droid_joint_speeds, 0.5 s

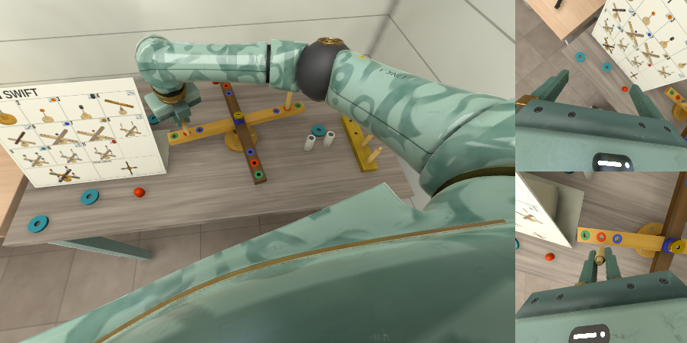R joints 76 6 -83 72 89 -96 -100, 544 12 190, 25 6 -97, 24 -97 0, 15. L joints 68 81 -59 132 95 -104 -77, 419 384 332, 47 18 -86, 35 -94 -1, 110. Torso joints 419. Base. Camera 100 -24 637, 43 -18 -89, -39 -92 0

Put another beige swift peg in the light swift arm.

[0.00, -0.07, 0.02, -0.18, -0.02, 0.05, -0.13, 1.00, 0.00, 0.00, 0.00, 0.00, 0.00, 0.01, -0.01, 0.00, 0.000, 0.000, 0.000, 0.000]
